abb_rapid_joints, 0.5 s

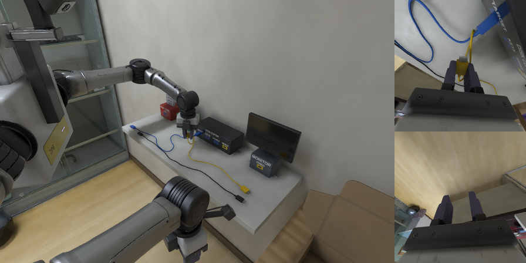R joints 114 72 -122 113 -87 79 -159, 445 -409 127, 0 0 -100, 30 -95 0, 36. L joints 89 33 -100 93 89 -80 128, 555 152 76, 0 0 -100, 93 -38 0, 20. Torso joints 360. Base. Camera 406 -694 637, 19 82 -53, 98 -22 0
T_ROB_R: MoveAbsJ [113.8,72.1,-121.6,112.7,-86.7,79.1,-159.2], vmax, fine, tool0;
T_ROB_R: g_MoveTo 35.8;
T_ROB_L: MoveAbsJ [89.3,33.1,-100.2,93.3,88.9,-79.8,128.1], vmax, fine, tool0;
T_ROB_L: g_MoveTo 19.8;
Set_torso [360.4];
Set_base [0.0,0.0,0.0];

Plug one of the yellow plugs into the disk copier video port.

T_ROB_R: MoveAbsJ [113.6,72.2,-121.4,112.7,-86.7,79.1,-159.2], vmax, fine, tool0;
T_ROB_L: MoveAbsJ [87.8,14.1,-99.0,66.3,92.0,-80.3,98.5], vmax, fine, tool0;
T_ROB_L: g_MoveTo 0.0;
